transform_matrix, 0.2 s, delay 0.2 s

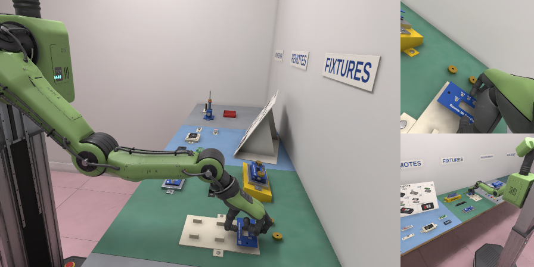R 697 -151 11, -1 0 -100, 100 1 -1, 27, tips 16 18 107, 16 77 107, 7 44 70, -10 40 61. Base. Camera 631 -744 475, -11 94 -31, 99 12 4
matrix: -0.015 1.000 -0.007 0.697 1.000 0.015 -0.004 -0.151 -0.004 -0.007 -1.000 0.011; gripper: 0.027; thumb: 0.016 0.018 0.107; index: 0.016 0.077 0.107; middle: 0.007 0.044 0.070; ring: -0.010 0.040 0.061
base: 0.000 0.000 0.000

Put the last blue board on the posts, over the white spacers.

matrix: -0.015 1.000 -0.007 0.697 1.000 0.015 -0.004 -0.151 -0.004 -0.007 -1.000 0.018; gripper: 0.013; thumb: 0.016 0.021 0.106; index: 0.017 0.072 0.106; middle: 0.007 0.044 0.066; ring: -0.010 0.041 0.058
